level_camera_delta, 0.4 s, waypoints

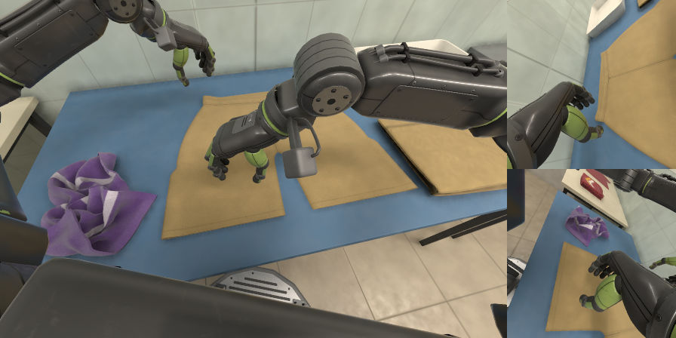R -26 319 209, 0 100 -1, -98 0 17, 50, tips 15 14 124, 21 79 125, 4 79 125, -12 80 122, -27 82 109. L -143 287 488, -9 98 17, -74 4 -67, 50, tips 15 -15 124, 21 -79 125, 4 -79 125, -12 -80 122, -27 -82 109. Base. Head 10 55. Camera 1238, 0 82 57, 100 0 0

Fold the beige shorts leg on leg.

R380559459500471500499t500500500i500500500m500500500r500500500l500500500 L488585572511555512501t500500499i500500500m500500500r500500500l500500500 B500500500
